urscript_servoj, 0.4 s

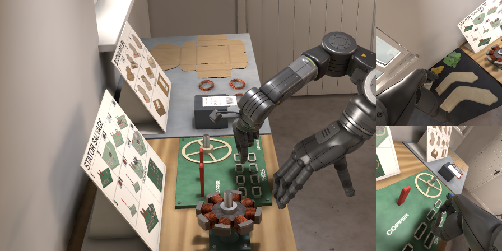R joints 125 38 -118 85 -102 99 -57, 597 -337 87, 0 0 -100, 14 -99 0, 18, tips 15 24 124, 15 70 125, 6 45 63, -10 42 56, -22 42 51. L joints 135 51 -75 91 -93 101 -141, 527 282 360, 0 0 -100, -100 0 0, 96, tips 15 12 123, 21 -106 124, 4 -106 125, -13 -107 122, -28 -104 102. Torso joints 142. Base. Camera 723 1145 939, 1 -89 -45, -100 1 -5
servoj([2.1899, 0.6719, -2.0636, 1.4824, -1.7835, 1.7235, -0.9952]) # right
rq_move(207) # right
set_thumb([0.015, 0.024, 0.124]) # right
set_index([0.015, 0.070, 0.125]) # right
set_middle([0.006, 0.045, 0.063]) # right
set_ring([-0.010, 0.042, 0.056]) # right
set_little([-0.022, 0.042, 0.051]) # right
servoj([2.3505, 0.8985, -1.3041, 1.5886, -1.6278, 1.7647, -2.4649]) # left
rq_move(0) # left
set_thumb([0.015, 0.012, 0.123]) # left
set_index([0.021, -0.106, 0.124]) # left
set_middle([0.004, -0.106, 0.125]) # left
set_ring([-0.013, -0.107, 0.122]) # left
set_little([-0.028, -0.104, 0.102]) # left
set_torso([0.142])
set_base([0.000, 0.000, 0.0000])

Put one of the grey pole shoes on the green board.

servoj([2.1343, 0.7712, -2.0998, 1.3473, -1.8300, 1.6736, -1.0365]) # right
rq_move(247) # right
set_thumb([0.016, 0.040, 0.120]) # right
set_index([0.017, 0.054, 0.122]) # right
